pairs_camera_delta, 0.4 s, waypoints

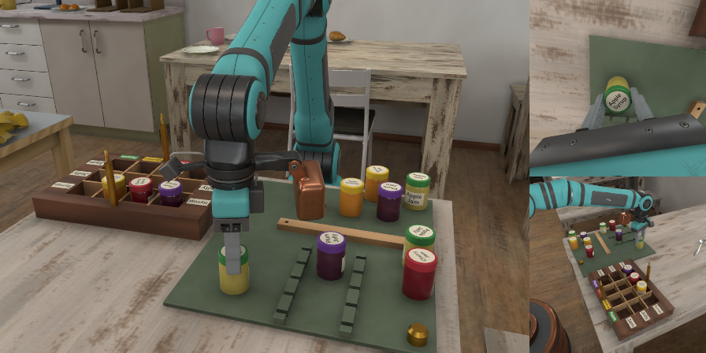R -46 116 712, 1 91 42, -5 -42 91, 43. Camera 467, -1 -91 -42

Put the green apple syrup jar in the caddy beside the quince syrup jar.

position x=-6 y=-30 z=-11 grip=-4
